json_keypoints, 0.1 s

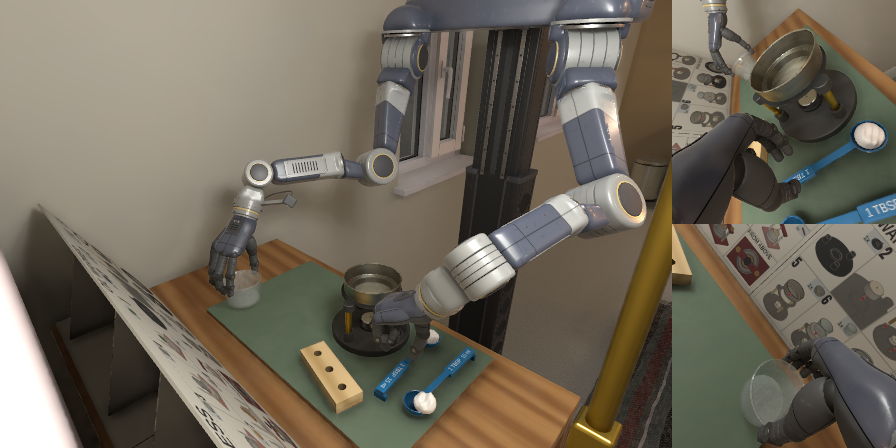R 618 -219 897, 1 0 -100, 92 39 1, 81, tips 16 0 125, 21 96 126, 4 96 125, -12 92 122, -28 94 108. L 537 166 896, 0 -1 -100, -11 99 -1, 29, tips 15 -25 125, 23 -69 125, 6 -69 125, -10 -40 66, -22 -39 59. Base. Camera 971 484 1364, -62 -67 -41, -73 68 -2
{"right": {"points": [616.6, -219.0, 1016.7, 571.5, -238.5, 896.1, 664.7, -199.2, 897.3], "thumb": [15.7, 0.0, 125.2], "index": [21.0, 96.0, 125.7], "middle": [3.9, 96.2, 125.5], "ring": [-12.3, 91.6, 121.7], "little": [-27.5, 93.5, 107.6]}, "left": {"points": [537.1, 166.6, 1016.0, 534.7, 190.4, 895.9, 540.2, 141.4, 896.2], "thumb": [14.7, -24.7, 124.7], "index": [23.2, -68.7, 125.2], "middle": [5.9, -69.4, 125.2], "ring": [-10.1, -40.1, 65.9], "little": [-21.8, -39.1, 59.2]}, "base": [0.0, 0.0, 0.000]}

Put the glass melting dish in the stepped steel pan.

{"right": {"points": [615.7, -218.1, 1031.0, 577.3, -234.7, 910.4, 657.2, -201.0, 911.5], "thumb": [16.2, 10.4, 126.3], "index": [20.7, 87.4, 126.7], "middle": [3.9, 94.5, 125.5], "ring": [-12.4, 91.4, 121.7], "little": [-27.7, 94.4, 107.7]}, "left": {"points": [536.8, 166.5, 1015.9, 534.4, 190.3, 895.7, 539.9, 141.3, 896.0], "thumb": [14.9, -25.1, 124.7], "index": [23.2, -68.3, 125.2], "middle": [5.9, -69.0, 125.2], "ring": [-10.2, -40.4, 65.7], "little": [-21.5, -39.2, 59.3]}, "base": [0.1, 0.0, 0.000]}
